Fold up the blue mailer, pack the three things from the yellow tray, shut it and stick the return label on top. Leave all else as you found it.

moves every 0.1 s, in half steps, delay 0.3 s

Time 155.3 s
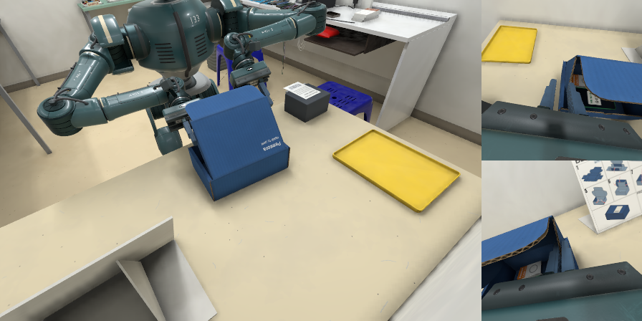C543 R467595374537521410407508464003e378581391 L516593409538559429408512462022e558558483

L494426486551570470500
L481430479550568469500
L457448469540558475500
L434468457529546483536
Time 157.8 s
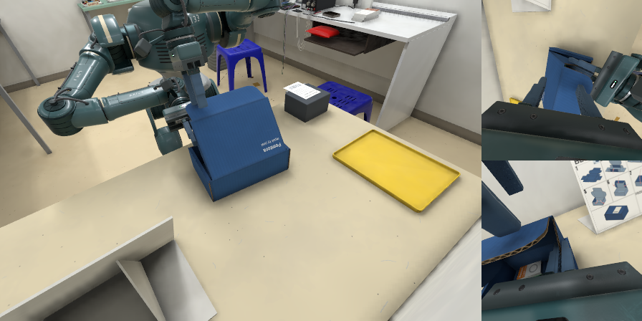C543 R466595374536521409407508464003e378581391 L471574382516594469457534583058e515535451

R499500506504500502500
R489496544521498511500
R474492572539496520500
R450494535553486523500
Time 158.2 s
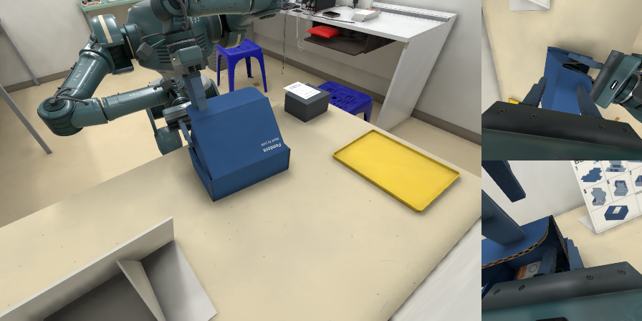C543 R466595374536521409407508464022e378581391 L471576382516594470457534584058e515536451

R431498478563476521500e379472521
R427496444570472518500e373496533
R440494433572470513494e414510532
R472494427567470501500e468510515
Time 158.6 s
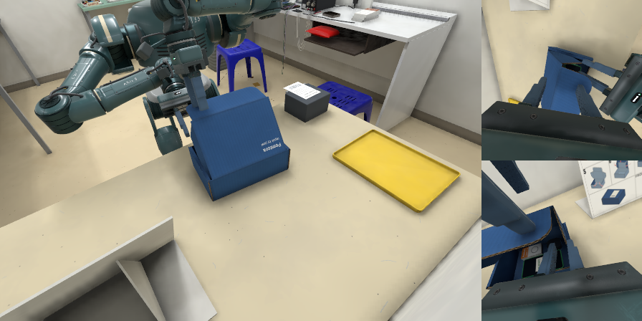C543 R461595382537548420408506461022e374578391 L471576382516594470457534584058e515535451

R511494422558476487494
R534496421550480485500
R546498425543484486497
R549500431538486488500
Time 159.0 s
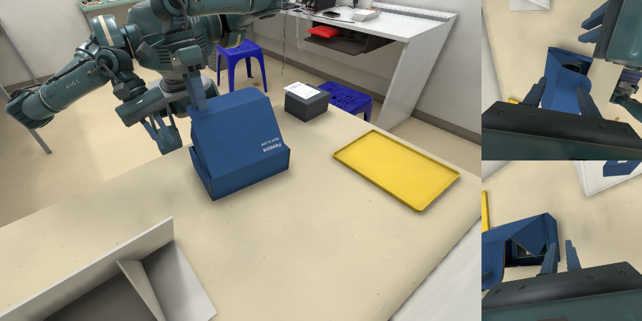C543 R449594368544583465417523448016e355579397 L471576382516594470457534584058e515536451

R563508440530490491497
R580516449523492494500
R583540475514494498500
R573570506504498500500
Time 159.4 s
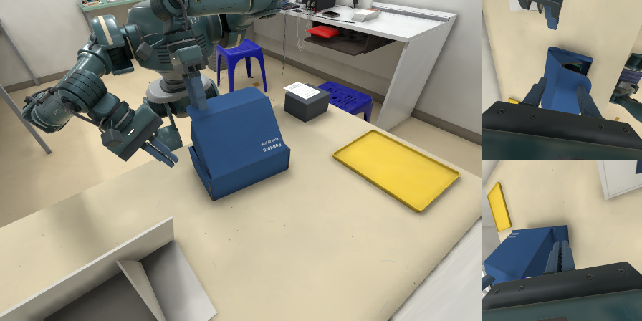C543 R457593352556583502429550450004e371579392 L471576382516594470457534584058e515536451

R550566517
R522534509
hold
hold
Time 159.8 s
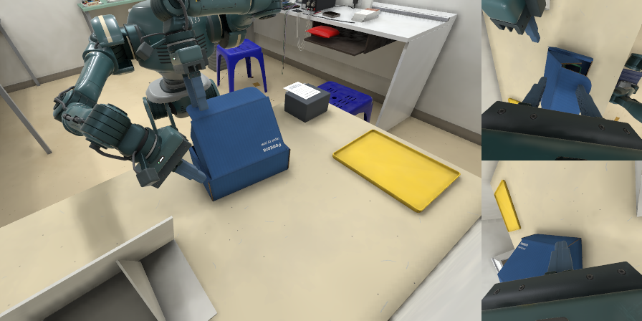C543 R474601347559579516433559454000e391579390 L471576382516594470457534584058e515536451

R501504503
R508526511500502500500
R516546517 L499504502
R513540518 L499516511e511498506
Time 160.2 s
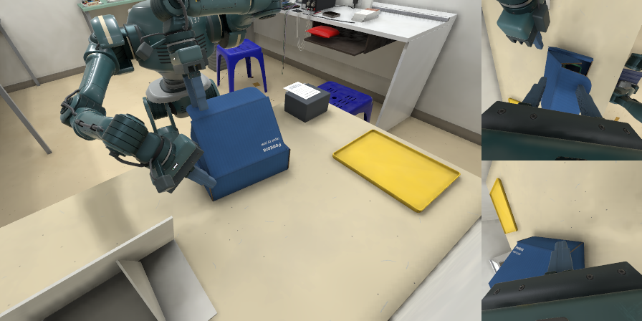C543 R477606348559580515433558454000e392581391 L471576382516594470457534584058e515536451

R506520514 L499530520500502500500
R500506509 L499536520
L498542512
L498542504
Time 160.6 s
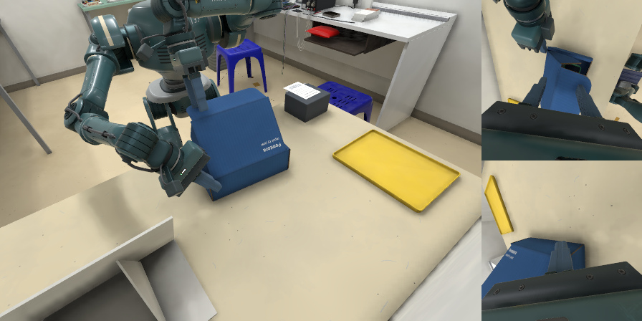C543 R480613351559580514433558454000e392586392 L471577383516594470457534584058e516536451

L501542498
L505540491
L506538488
L508532484500500500500
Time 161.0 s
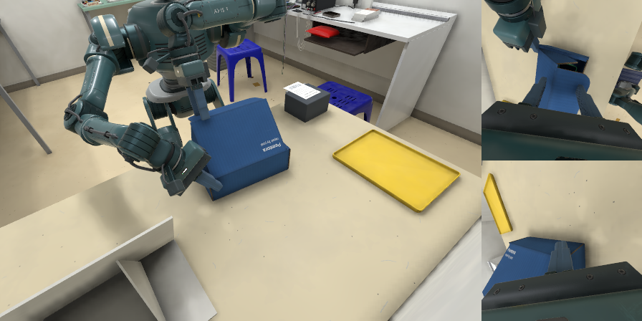C543 R479613352559580514432558454000e391586392 L470586386516594469458534584058e519539451

L509530482
L509526482504500502500
L507526486507500504500
L504524493500500500500
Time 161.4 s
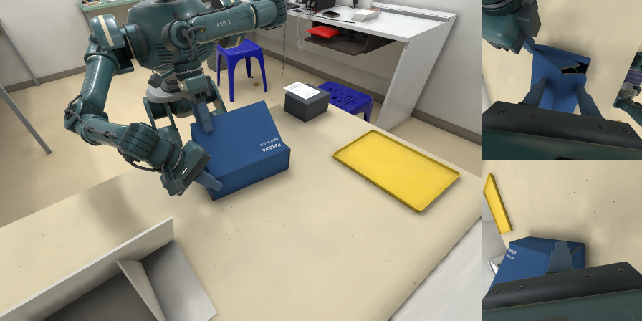C543 R479613352559580514433558454000e391586392 L471593384515594470458534584058e519543450

R500502500 L500524500489500494500e505498503
L499526506482500491500
L498526508482500491507
L497518510502500501500
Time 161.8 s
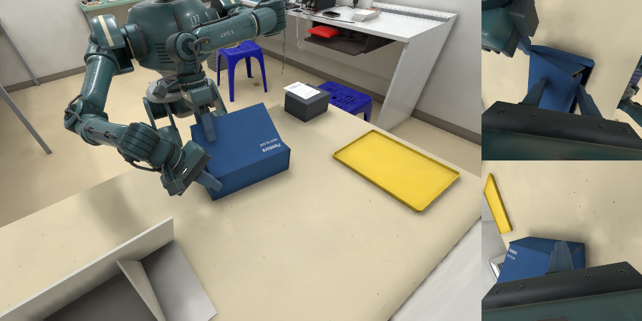C543 R479613352559580514433558454000e391586392 L472598382514595472457531585059e519547449

L494510512521500511516
L493506514528500515500
L492508516527500514500
L492514516527500514500
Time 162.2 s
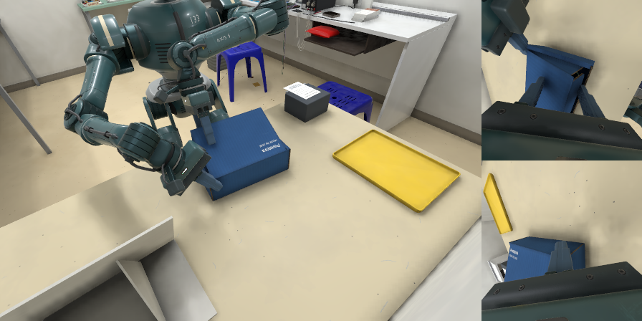C543 R479613352559580514433558454000e391586392 L471603384517592465459539582067e520546450

L491518513527500514500
L493520510523500512500
L494522508518500509500
L495522504514500507500
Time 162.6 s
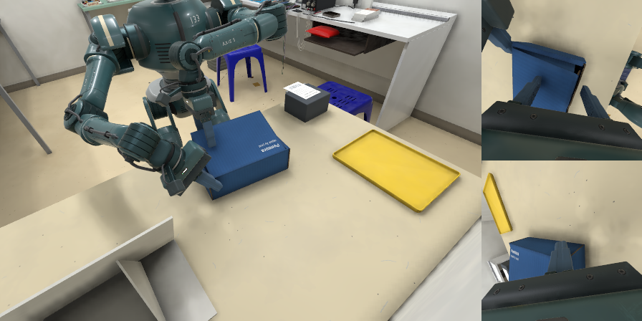C543 R479614352559580514432558454000e391586392 L470604387508598483456518588077e519550448

L498520504511500506500
L498514504507500504500
hold
hold
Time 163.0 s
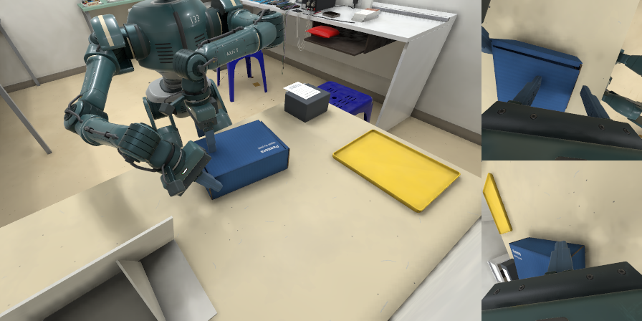C543 R479614352559580514432558454000e391586392 L469608388501600497455503589076e517554447

R500496500e496490498 L497500501e496492498
R500484500e496480498 L497488501e496480498
R500468500e498468499 L497470501e498468499
R500454500e500458500 L500454500e500458500
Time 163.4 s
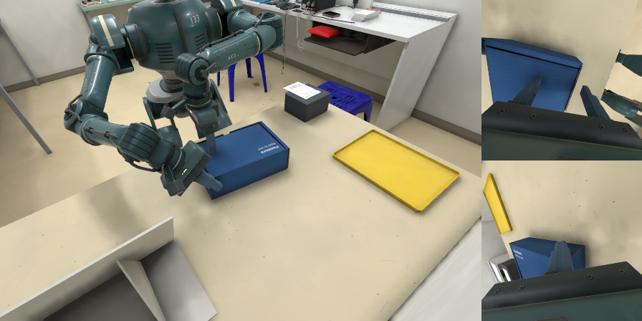C543 R479614352559580514433558454000e391586392 L469610388500600499455501589077e517556447

R500446500e500452500 L500444500e500452500
R500450500e500454500 L500448500e500452500
R500458500e498458499 L500456500e500456500
R500464500e498462499 L500464500e500464500
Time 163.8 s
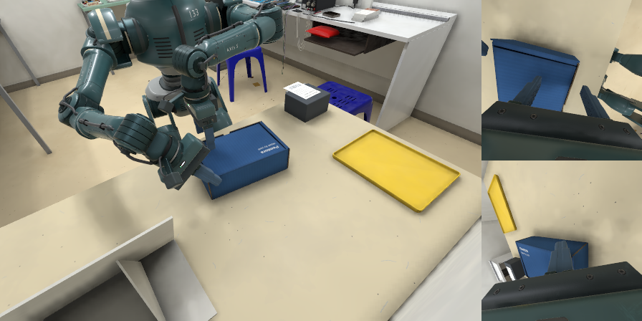C543 R479607352559580514433558454000e391580392 L469604388500600500455500589076e517549447

R498466499e500466500 L500466500e500466500
R500464500e500464500 L500464500e500464500
R500468500e499466502 L500468500e500466500
R500480500e499472502 L500480500e501472498
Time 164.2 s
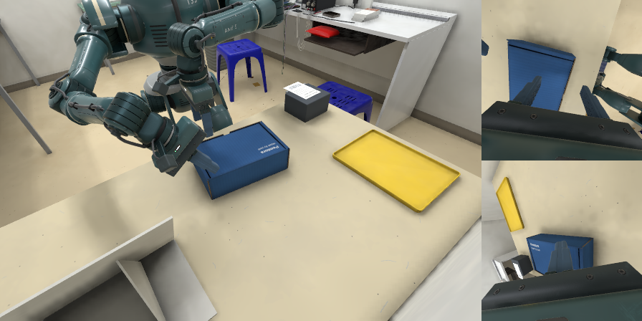C543 R480597352559580514433558454000e391570392 L469593388500600500455500589076e517539447

hold
hold
hold
hold
